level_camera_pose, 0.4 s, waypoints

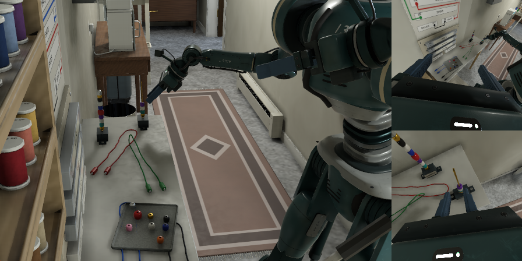R -145 611 1538, -68 74 2, 3 0 100, 30. L 148 233 731, -68 43 60, 69 9 72, 110. Base. Camera 719, 1 43 90, 100 -2 0
R464653635432574502503500600030 L537558433432543560569509572110 B500500500

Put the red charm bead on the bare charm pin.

R467638603435573481474501597030
